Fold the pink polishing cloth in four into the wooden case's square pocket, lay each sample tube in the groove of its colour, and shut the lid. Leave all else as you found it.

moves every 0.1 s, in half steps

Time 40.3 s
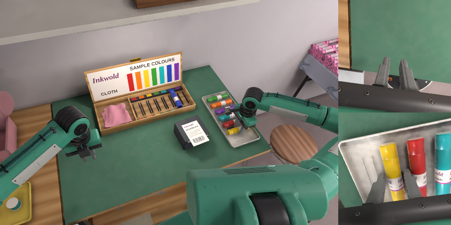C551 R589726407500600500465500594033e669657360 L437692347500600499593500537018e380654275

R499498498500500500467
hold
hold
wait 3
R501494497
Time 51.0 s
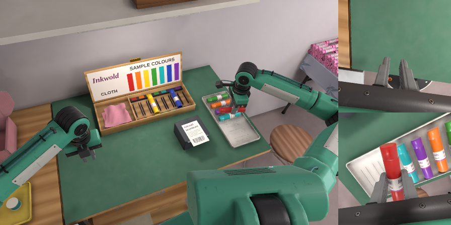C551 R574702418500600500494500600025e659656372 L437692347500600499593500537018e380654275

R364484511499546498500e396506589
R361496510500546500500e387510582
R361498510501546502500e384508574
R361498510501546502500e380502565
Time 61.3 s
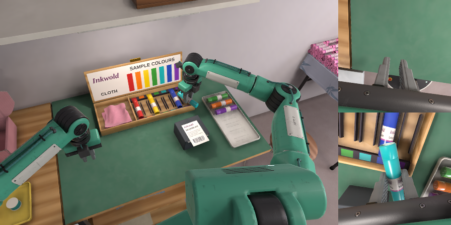C551 R526711438501600499574500567025e613661398 L436692347500600499593500537018e380654275

R402504519503556501500
R412510517502550499500
R429514512500540500500
R456512508501528502500
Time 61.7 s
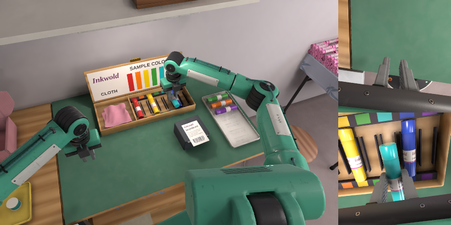C551 R509713441501600499592500539025e595662401 L436692347500600499593500537018e380654275

R484506502
hold
hold
hold
hold
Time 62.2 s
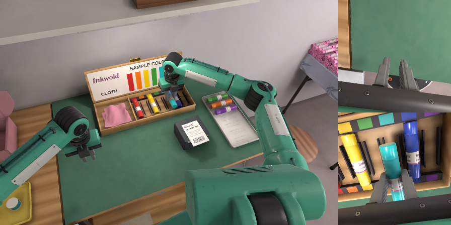C551 R508714442500600500593500536025e593663401 L436692347500600499593500537018e380654275

hold
R502498499
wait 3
R496512512502500499500
R493524525
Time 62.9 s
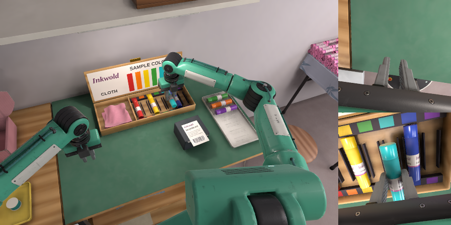C551 R508715443500600500593500537025e592663401 L436692347500600499593500537018e380654275

R492536527
R494538522
R498534510
R501528502502502499500
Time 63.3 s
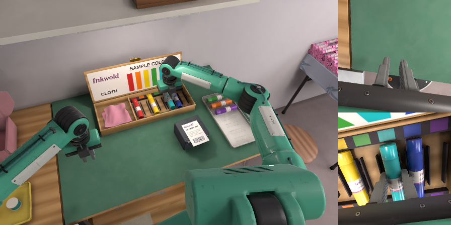C551 R506723447500600500593500536025e588666401 L436692347500600499593500537018e380654275

R501516497
hold
hold
R502498499
hold
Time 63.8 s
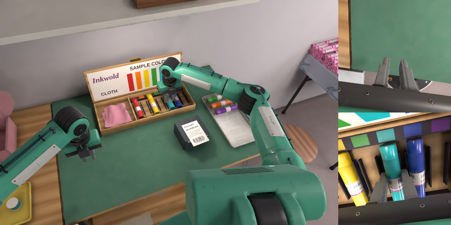C551 R506724447501600500593499536025e588667400 L436692347500600499593500537018e380654275

hold
hold
R501498497500500500510
R501498497500500500505
hold
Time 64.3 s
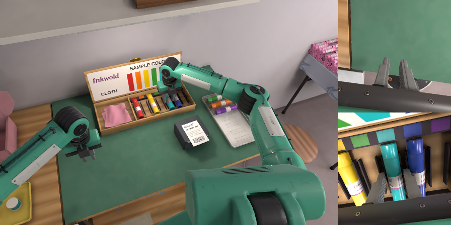C551 R506724447501600500593499536030e588667400 L436692347500600499593500537018e380654275

hold
hold
R502478499
R504454498
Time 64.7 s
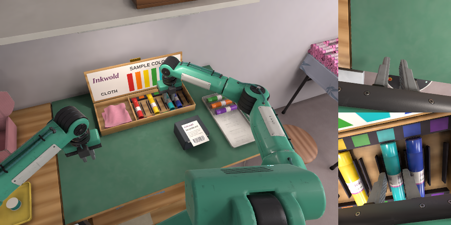C551 R506721447501600500593499536030e588667400 L436692347500600499593500537018e380654275

R522436495500490500500
R548434491500476500500
R576450490500462500500
R592478488498450501500
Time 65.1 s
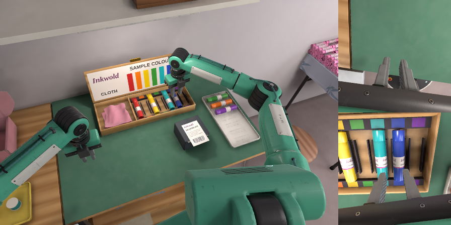C551 R518710446501600501584499554030e597662401 L436692347501600499593500537018e380654275

R600498485498442501500e593496485
R602500484500440500500e596496480
R604498485500438500500e592492477
R602498484500440500500
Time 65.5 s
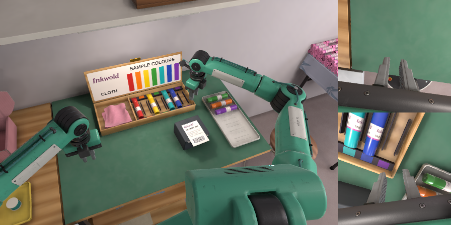C551 R539711443500600501553499585030e618661396 L436692347501600499593500537018e380654275

R600496485500440500500
R602498484499440498500
R602498486497440499500
R602498486498440501500
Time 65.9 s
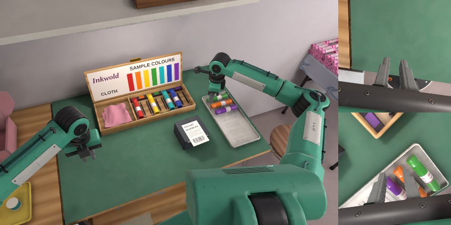C551 R560711440500600500513500599030e636660389 L436692347500600499593500537018e380654275

R600506485500440500500
R597516483500440500500
R579526487500448500500
R559532491500458500500
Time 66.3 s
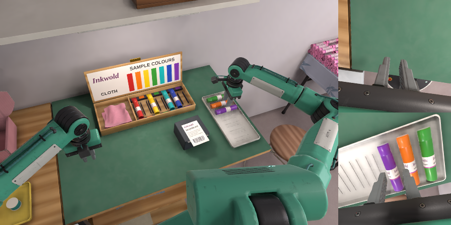C551 R578715437499600500473499596030e650660379 L437692347500600499593500537018e380654275

R534526492499474498500
R514510496
R501500497500498500500
hold
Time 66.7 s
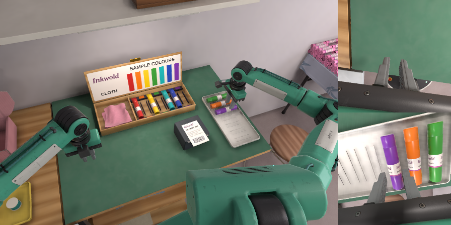C551 R581718437500600500465500594030e653660377 L436692347500600499593500537018e380654275

R499498498502500499503
R491512495502498499500
R483528490500496500500e489506509
R484538492e489506509
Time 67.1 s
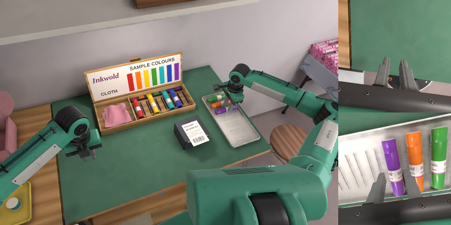C551 R579722436500600500464500593033e652661377 L437692347500600499593500537018e380654275

R492536497
R498526496
hold
hold
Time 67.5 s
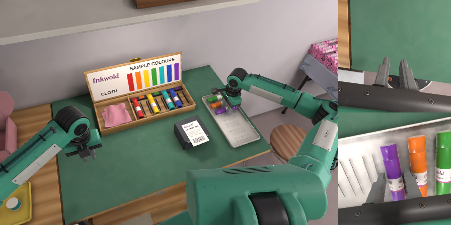C551 R579726436500600500464500593033e652662378 L437692347500600499593500537018e380654275

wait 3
R499498498
hold
hold
R499496498500500500467
hold
hold
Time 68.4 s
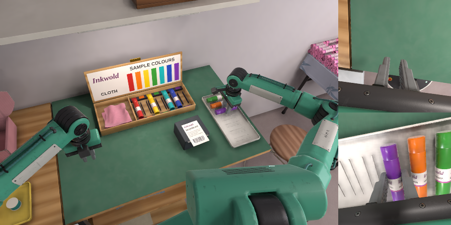C551 R578726436500600500464500593025e652662378 L436692347500600499593500537018e380654275

R499498498
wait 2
R499488498
R499464498500502500500
R496440500500514500500
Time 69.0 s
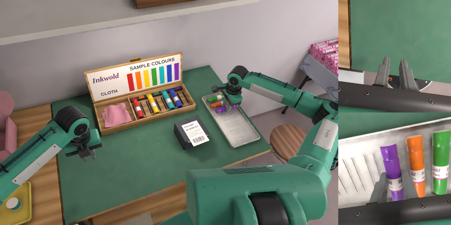C551 R578722436500600500465500594025e652661378 L437692347500600499593500537018e380654275

R482428503499536498500
R464436506499554498500
R440456512500562500500
R426478515500564500500e442496542
